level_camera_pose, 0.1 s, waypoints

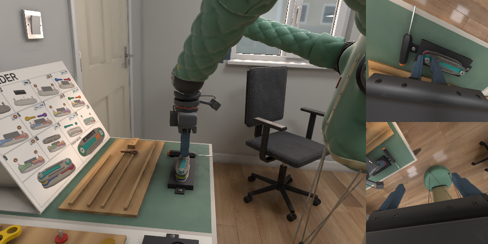R 143 76 915, 0 100 0, 34 0 94, 110. L 17 319 691, 0 100 0, 8 0 -100, 19. Base. Camera 1190, 1 32 95, 100 -4 0
R536519479500600500534500594110 L504580423500600500508500400019 B500500500

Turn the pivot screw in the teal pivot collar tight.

L504580423500600500507500400000
